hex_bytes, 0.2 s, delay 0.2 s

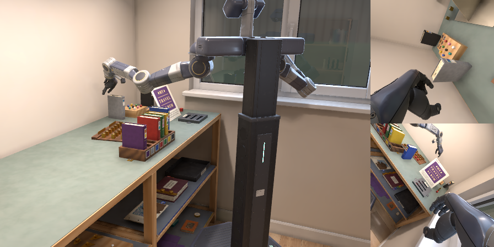R 425 326 2142, -6 99 13, -99 -7 8, 42, tips 15 18 124, 21 75 125, 4 75 125, -12 76 122, -28 78 109. L -470 405 2074, -53 83 19, -34 0 -94, 26, tips 15 -18 124, 15 -75 126, 6 -44 74, -10 -40 66, -22 -39 60. Base. Camera 590, 0 28 96, 100 -2 0

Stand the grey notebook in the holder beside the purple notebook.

8008008008008008008F4800800800800800800800800800800800800800800800800800800800800800B9480080080080080080080080080080080080080080080080D7EE7B0
